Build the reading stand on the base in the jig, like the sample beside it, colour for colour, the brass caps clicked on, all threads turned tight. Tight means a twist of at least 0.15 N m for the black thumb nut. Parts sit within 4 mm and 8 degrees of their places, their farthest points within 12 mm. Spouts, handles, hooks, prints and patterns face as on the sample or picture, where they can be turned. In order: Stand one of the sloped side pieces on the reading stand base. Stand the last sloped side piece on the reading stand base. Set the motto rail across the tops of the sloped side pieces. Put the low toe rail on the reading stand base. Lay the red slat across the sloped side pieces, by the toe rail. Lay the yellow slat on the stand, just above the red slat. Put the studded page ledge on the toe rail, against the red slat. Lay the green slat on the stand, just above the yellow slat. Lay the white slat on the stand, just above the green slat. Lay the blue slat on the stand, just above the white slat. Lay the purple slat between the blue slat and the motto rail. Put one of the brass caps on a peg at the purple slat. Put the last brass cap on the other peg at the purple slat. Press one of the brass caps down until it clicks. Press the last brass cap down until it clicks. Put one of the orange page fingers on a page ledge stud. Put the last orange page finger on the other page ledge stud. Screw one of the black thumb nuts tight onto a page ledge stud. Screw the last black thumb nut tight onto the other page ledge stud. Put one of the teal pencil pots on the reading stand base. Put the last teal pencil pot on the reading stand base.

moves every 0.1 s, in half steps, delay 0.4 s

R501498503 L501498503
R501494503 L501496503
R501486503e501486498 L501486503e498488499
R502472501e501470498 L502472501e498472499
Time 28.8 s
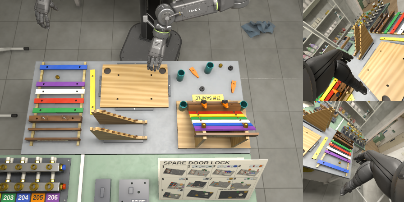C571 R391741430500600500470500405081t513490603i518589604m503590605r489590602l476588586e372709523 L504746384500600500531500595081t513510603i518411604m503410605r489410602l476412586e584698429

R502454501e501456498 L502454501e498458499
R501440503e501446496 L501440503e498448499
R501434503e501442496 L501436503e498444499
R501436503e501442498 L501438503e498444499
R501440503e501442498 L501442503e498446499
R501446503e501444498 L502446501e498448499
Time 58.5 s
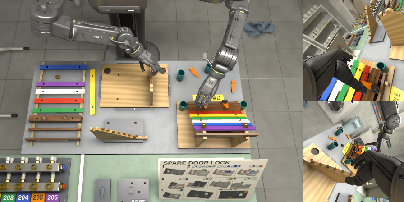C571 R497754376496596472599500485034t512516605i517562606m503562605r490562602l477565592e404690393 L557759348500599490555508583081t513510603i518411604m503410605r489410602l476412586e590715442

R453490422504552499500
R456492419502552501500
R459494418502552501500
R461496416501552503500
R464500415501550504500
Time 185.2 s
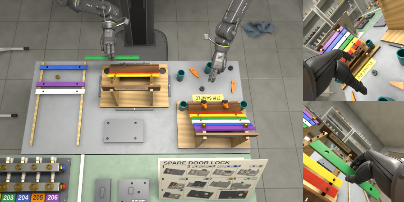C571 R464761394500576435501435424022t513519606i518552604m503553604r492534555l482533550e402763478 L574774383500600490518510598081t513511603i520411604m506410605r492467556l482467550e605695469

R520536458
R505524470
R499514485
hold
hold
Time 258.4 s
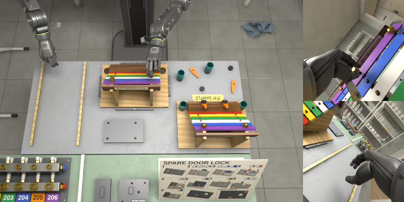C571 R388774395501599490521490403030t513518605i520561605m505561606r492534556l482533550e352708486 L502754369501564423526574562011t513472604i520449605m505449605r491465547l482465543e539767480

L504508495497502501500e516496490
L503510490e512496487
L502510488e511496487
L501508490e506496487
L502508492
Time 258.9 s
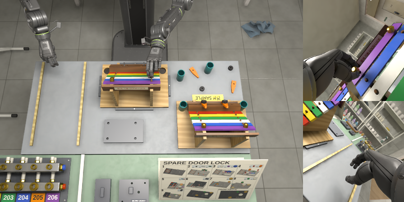C571 R388774395501599490521490403030t513518605i520561605m505561606r492534556l482533550e352708486 L502755368499563422526575560011t513472604i520449605m505449605r491465547l482465543e542767480

hold
hold
hold
hold
R513498506 L502500501t500494498i499504499m500504499
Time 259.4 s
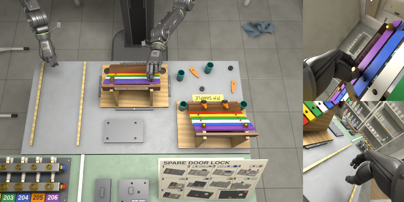C571 R388774395501599490521490403030t513518605i520561605m505561606r492534556l482533550e352708486 L502756366499562422526576560011t512472604i520449605m505448605r491465547l482465543e544766478

R529496509498496499500 Lt500501500i500501500m500501500
R554496515497488497500 Li500499500m500499500
R576496520495478496500 L501498503t500501500i500498500m500498500
R591496523494468494500 L503496505t500502500i500498500m500498500
R597496524492460493500 L501494509t500503500i500497500m500497500
R598496527488454490500 L502486520t500507501i500493500m500493500r500500502l500500501
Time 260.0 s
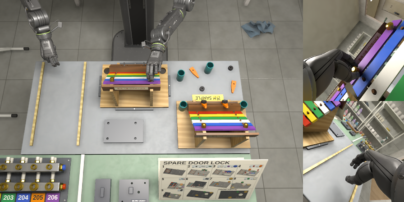C571 R390774396501599489522489403030t513518605i520561605m505561606r492534556l482533550e352709487 L502757366499562422526576560013t512473604i520448606m504447605r491465547l482465543e544766478

R597496526487452489500 L502478528501504496500m501495500r500501503l500501504
R595496526487450489500 L501474530502510488500t501505500r500502504
R595498524484450491500 L500476525500516479500r500501505l500501502
R596500522483450493500 L496478520501522471500l500500501
R596500522482450492500 L495480515500526466500t500501500r500500503l500500501
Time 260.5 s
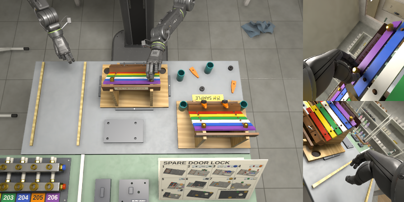C571 R409773400509598484546482413030t513518605i520561605m505561606r492534556l482533550e353714486 L502755368499562422526576560026t512479605i520441606m505440605r491465549l482466545e545766479

R596502522482452492500 L490480512501528463500
R596502522479452493500 L489480507501530463500r500500502l501500501
R596504522479452493500 L487482500501530463500l501500501
R596504520478452495500 L487486494503530463500
R597508518477452495500 L489494488503528465500l500500501
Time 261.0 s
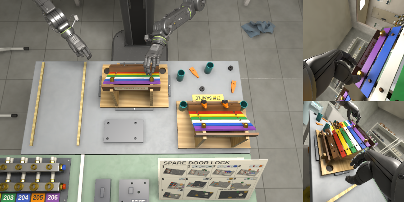C571 R426773404519596479569472433030t513518605i520561605m505561606r492534556l482533550e355718483 L501751371500563422545570556030t513482604i520439606m505440605r491466554l481466547e556763475

R597510518476454497500 L492500487502526467500
R596512516474454496500 L496504486503522471500
R596514516473454498500 L499504489501516477500
R594516513473454498500 L501506490502512486500
R595520511471456497500 L501506492
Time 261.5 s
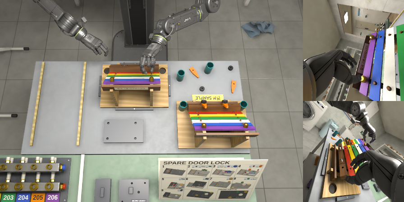C571 R445775407530592473584461463030t513518605i520561605m505561606r492534556l482533550e359726477 L499749370501564423571554546030t513482604i520439606m505440605r491466556l482467549e569752463

R592526506471456499500 L500504494501504496500
R591534504469458499500
R587542496471460499500
R584550493473464500500
R573552488479474500500
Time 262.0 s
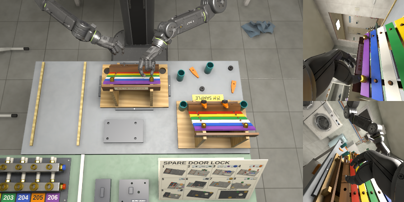C571 R464778409540586468590456497030t513518605i520561605m505561606r492534556l482533550e369737470 L498750368501564424581544539030t513482604i520439606m505440605r491466556l482467549e574745456

R559550485485482501500
R540540487491490501500
R523526493
R512514495
hold
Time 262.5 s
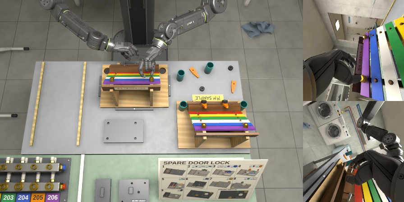C571 R480787407549580464587458526030t513518605i520561605m505561606r492534556l482533550e383748464 L498750367501565424581544539030t513482604i520439606m505440605r491466556l482467549e574744456

hold
hold
R499498502
hold
hold
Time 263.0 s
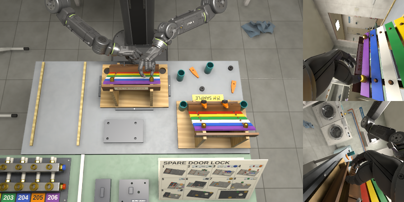C571 R484791406550579464586459530030t513518605i520561605m505561606r492534556l482533550e389752462 L498750367501565424581544539030t513482604i520439606m505440605r491466556l482467549e574744456

hold
L499498504
L497498503
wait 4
R500502500
R502504501
R503510499 L500500500
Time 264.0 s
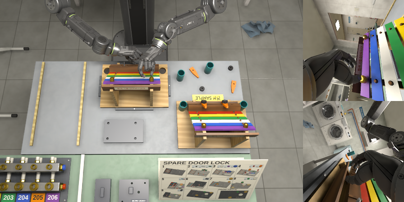C571 R484791406549579464587459530030t513518605i520561605m505561606r492534556l482533550e389752462 L498750368501565424581544539030t513482604i520439606m505440605r491466556l482467549e574744456

R504514499 L499502497
R503516499 L500504494
R502516501 L499506491
R500514500 L499508489
R502514501t502496500 L500510487498500499500
Rt504494501 L500512485
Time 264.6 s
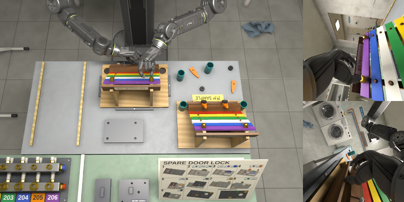C571 R485793405550579464586459530030t512519605i520561605m505561606r492534556l482533550e390753462 L498751367501565424581544539030t513482604i520439606m505440605r491466556l482467549e574744455

R502510501501500498500t505493501 L502514482
Rt507492502 L502516480
Rt508492502 L502516480
Rt510492502 Lt500500501
Rt511491502
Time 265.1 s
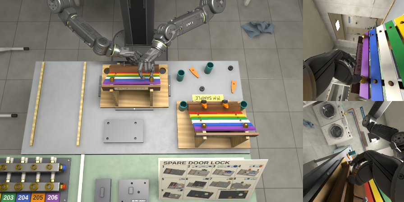C571 R485794406549579463586460530027t508522603i520561605m505561606r492534556l482533550e392753462 L497751366502564423581544538030t513482604i520439606m505440605r491466556l482467549e572744455

Rt512491501 L503512484
Rt513490501 L502508488
Rt514490501 L500502494
Rt514489502 L497496501t500501501
Rt515489502 L487492507
Rt515488502 L476488511
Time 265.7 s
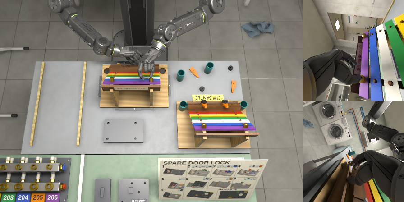C571 R485794406550578463586459530028t508521603i520561605m505561606r492534556l482533550e392753462 L497752366502564423581544539029t513481604i520439606m505440605r491466556l482467549e572744454

Rt515486502 L454486513
L435488513t500499500
Rt515484501 L417492509
Rt515483501 L406496506
Rt515483501 L399498502
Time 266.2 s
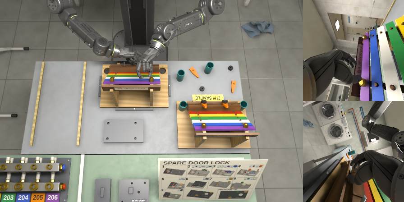C571 R485794405550578463586459530026t511523603i520561605m505561606r492534556l482533550e391753462 L495751366502564423581544538031t513483605i520439606m505440605r491466556l482467549e571745454

Rt516482501 L394498502
L394500502
Rt516481501 L395500500e409508475
Rt516480500 L403500501
Rt517480500 L414498500
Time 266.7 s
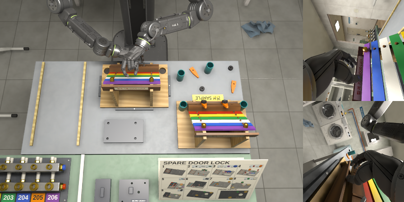C571 R485794405550578463586459530027t511522604i520561605m505561606r492534556l482533550e391753462 L479750368502564423581544538030t513482605i520439606m505440605r491466556l482467549e559750450

Rt517479500 L434498502
Rt517479500 L453498502
Rt517478500 L472498502
hold
Rt517478500
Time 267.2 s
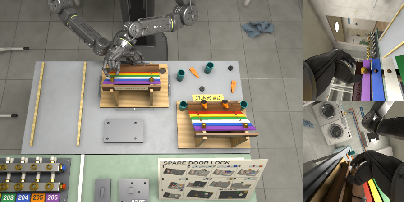C571 R485794405550578463586459530028t512521603i520561605m505561606r492534556l482533550e391753462 L460750367502564423581544538030t513482605i520439606m505440605r491466556l482467549e541752446

Rt516477500 L497500501
hold
hold
hold
hold
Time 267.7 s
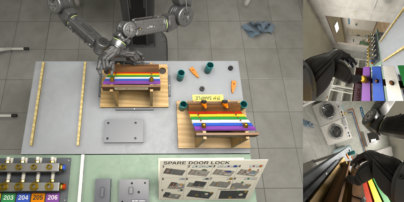C571 R485793405550578463586459530028t512520604i520561605m505561606r492534556l482533550e391753462 L455750368502564423581544538030t513482605i520439606m505440605r491466556l482467549e536752445

Rt515476500 L500500500
L501500498
hold
Rt515476500
hold
Rt514476500
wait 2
Rt514476500 L500502500
L501504498
Rt513476500 L500508494
L501510490502500501500
L500510487
L500510487
Rt513476500 L499510489
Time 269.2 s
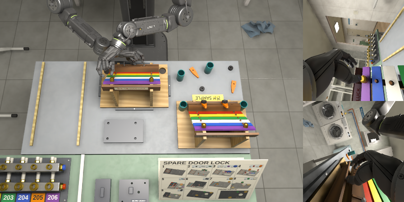C571 R485793405550578463586459530029t511519604i520561605m505561606r492534556l482533550e391753462 L455750367501564423581544538030t513482605i520439606m505440605r491466556l482467549e536752445

L500512485
L499514483t500500499
Rt513477500 L500516479
L500516479
Rt513480499 L500516479t500498500
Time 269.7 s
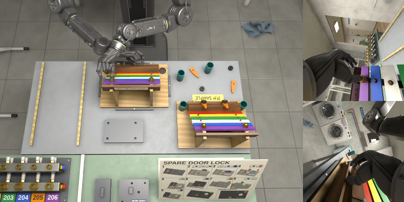C571 R485793405550578463586459530030t510518604i520561605m505561606r492534556l482533550e392753462 L455751366501564424581544538030t513482605i520439606m505440605r491466556l482467549e535751444

L502516480
Rt514482500
Rt515484500 L504514482t500497501
Rt516485500 L502510486
Rt516486500 L502504492t501496501
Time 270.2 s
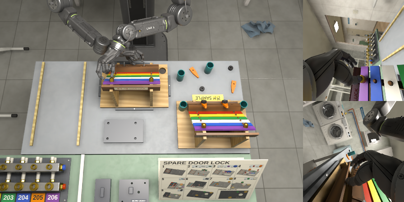C571 R485793406550578462586460530033t509515604i520561605m505561606r492534556l482533550e391753462 L454752365502565424581544539032t512484604i520439606m505440605r491466556l482467549e534751444

Rt516487500 L501500498
Rt516487500 L501494504
Rt516487501 L501490511
L500488513
Rt515486501 L502488513t500501500
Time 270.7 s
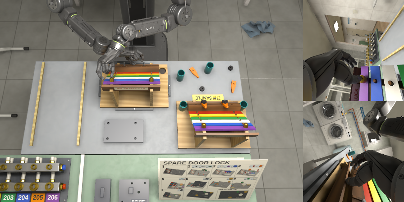C571 R485793406550578462586460530032t510516604i520561605m505561606r492534556l482533550e391753462 L455751365502565424581543539030t513483605i520439606m505440605r491466556l482467549e535751444

hold
hold
hold
L502500501
Rt514486501
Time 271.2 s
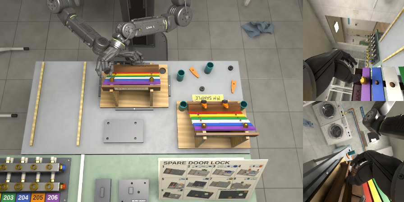C571 R484793405550578463586460530030t512519604i520561605m505561606r492534556l482533550e391753462 L454749367501564424581544539029t513481605i520439606m505440605r491466556l482467549e535751444

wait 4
L504500499
hold
hold
Rt514487501
hold
hold
R505510504t513487501 L505496506t500505500i500496500m500495500
R505506504 L510492514t500510500i500490500m500490500
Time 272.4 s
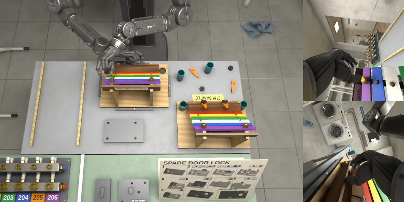C571 R484793405550578463586460530030t511519604i520561605m505561606r492534556l482533550e391753462 L454749367501564424581544538029t513482605i520439606m505440605r491466556l482467549e536751445

R503502503 L535490524501500503500t500515500i500485500m500485500
R500496506 L561490532503500503500t500517500i500483500m500483500
R492482512 L593496538507496504500t500517499i500487500m500484500
R481468521504502499500 L617502541512494508500i500490499
R458462539508508501500t507492500 L634508540518490510500
R438462558513516500500t496503500 L644514537521486513500e620492553
R420468567519524500500t491509500 L649518534525484514500
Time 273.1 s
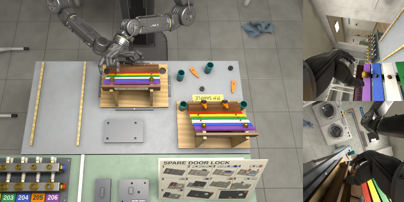C571 R484792405550579463586459530034t516515605i520561605m505561606r492534556l482533550e390753462 L462748371501566425580544539071t513502605i520419606m506419606r491466556l482467549e543753447

R412474566526532498500t491510499 L650522531525484514500
R410476560530538499500 L651526527527482515500
R408480553530542499500e417424558 L650530522525482512500
R406480546529542501500t499501500e422416553 L650532518525482512500
R402482538529544501500 L650536516526482510500
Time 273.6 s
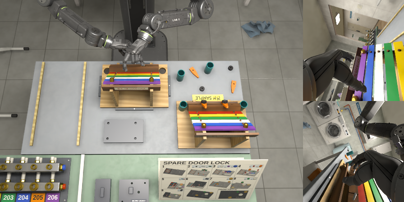C571 R474786414546581465589458519035t516513605i520561605m505561606r492534556l482533550e380748468 L486751378500574433574545550081t513508604i520414605m506414606r491466556l482467549e561753455

R401482529529544501500 L649538514528480511500
R399482522527544502500 L649540512526480510500
R399482514524544503500 L648542509526480510500
R398484505524546503500 L647544507526480510500
R398484497522546503500 L646546504527480508500
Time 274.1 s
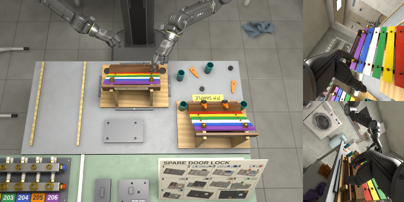C571 R455783423537588470589457484031t513518604i520561605m505561606r492534556l482533550e363733480 L515757382500585447563541566081t513508604i520414605m506414606r491466556l482467549e582744469

R399484489522546505500 L645546500525478508500
R397486480522548505500 L645550498525478506500
R397486474521548507500 L644552495525478506500
R400488466518550508500 L644556495525478506500
R402488458518550510500e503506545 L643556493526478504500
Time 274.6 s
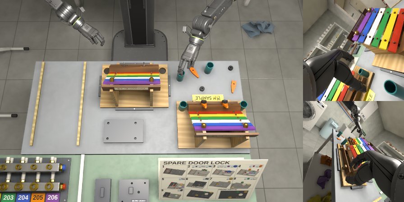C571 R433779424526594476578465449031t513518604i520561605m505561606r492534556l482533550e353713490 L546768384500594465550531581081t513508604i520414605m506414606r491466556l482467549e599727480

R402488452516550509500e510526543 L642560490526478504500
R404488446516552509500e511534533 L640562488527478502500
R407488443514552509500 L636564487525478502500
R411488438513552511500 L631568485523480501500
R413490430512548510500 L622568484518482502500
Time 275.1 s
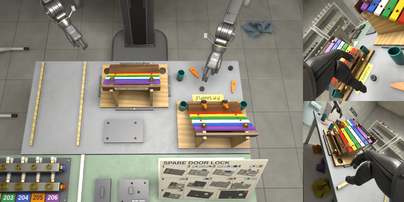C571 R415777418516597482561475425031t513518604i520561605m505561606r492534556l482533550e352708495 L572778383500598480538519591081t513508604i520414605m506414606r491466556l482467549e603719481

R418490428509544511500 L612568483515486500500
R427492431506534508500 L591564485511490499500
R442492440505524506500 L566556490
R458494455503514503500 L539544496504498499500
R473494473501508503500 L519530500
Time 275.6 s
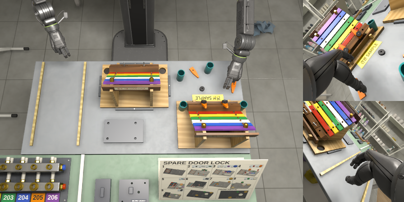C571 R398775407505599487535486407031t513518604i520561605m505561606r492534556l482533550e353714498 L598791380499600496525504597081t513508604i520414605m506414606r491466556l482467549e600723475

R485496487 L506516500
hold
hold
hold
hold
